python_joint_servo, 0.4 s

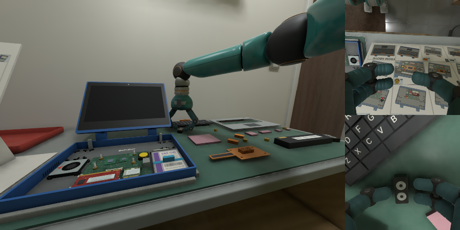R joints 105 48 -77 65 91 -85 164, 632 -179 14, 0 0 -100, -56 -83 0, 30, tips 0 -24 129, 12 23 131, -12 23 130. L joints 108 104 -52 119 118 -107 -42, 371 342 248, 0 1 -100, 1 100 1, 24, tips 0 22 129, 12 -20 131, -12 -20 130. Torso joints 401. Base. Camera 188 -24 164, 95 -25 -18, -25 -97 0
right.servo_j([1.828, 0.836, -1.338, 1.132, 1.596, -1.481, 2.855])
right.gripper.move(0.030)
right.move_thumb(0.000, -0.024, 0.129)
right.move_index(0.012, 0.023, 0.131)
right.move_middle(-0.012, 0.023, 0.130)
left.servo_j([1.888, 1.808, -0.910, 2.075, 2.067, -1.875, -0.735])
left.gripper.move(0.024)
left.move_thumb(0.000, 0.022, 0.129)
left.move_index(0.012, -0.020, 0.131)
left.move_middle(-0.012, -0.020, 0.130)
torso.move(0.401)
base.move(0.000, 0.000, 0.000)

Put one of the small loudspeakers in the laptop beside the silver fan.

right.gripper.move(0.016)
right.move_thumb(0.000, -0.017, 0.129)
right.move_index(0.012, 0.015, 0.131)
right.move_middle(-0.012, 0.015, 0.130)
left.move_middle(-0.012, -0.020, 0.131)
